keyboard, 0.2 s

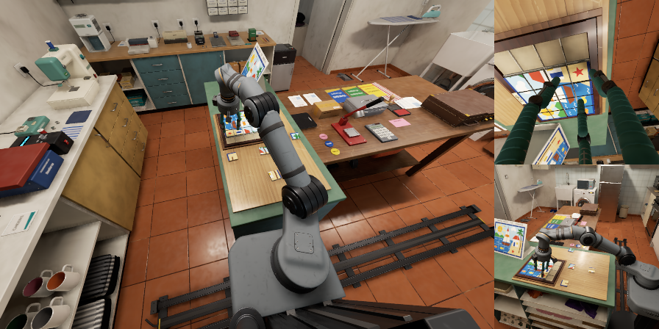R -91 578 710, -5 97 23, -70 13 -70, 70. Base. Head -10 52. Camera 646, 0 79 61, 100 0 0

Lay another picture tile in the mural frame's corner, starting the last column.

> d42 r4 s2 k1 q2 l2
